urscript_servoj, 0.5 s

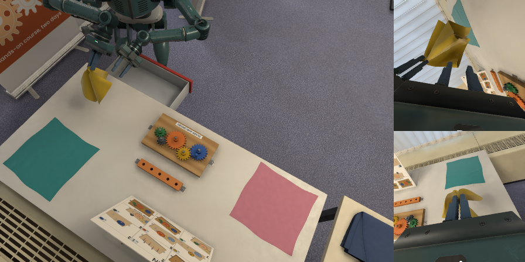R joints 120 16 -101 80 -115 96 92, 611 -127 1075, 68 -44 -59, -55 -83 -1, 6. L joints 87 30 -84 108 -157 45 -65, 576 -38 992, 79 -57 -24, 26 66 -71, 33. Torso joints 254. Base. Camera 1345 231 1955, -42 8 -90, 6 100 6
servoj([2.0899, 0.2741, -1.7684, 1.4048, -2.0126, 1.6701, 1.6093]) # right
rq_move(241) # right
servoj([1.5206, 0.5250, -1.4723, 1.8811, -2.7319, 0.7919, -1.1270]) # left
rq_move(178) # left
set_torso([0.254])
set_base([0.000, 0.000, 0.0000])

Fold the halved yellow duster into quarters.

rq_move(245) # right
servoj([1.4662, 0.6199, -1.4068, 1.8214, -2.5143, 0.5377, -1.0728]) # left
rq_move(171) # left
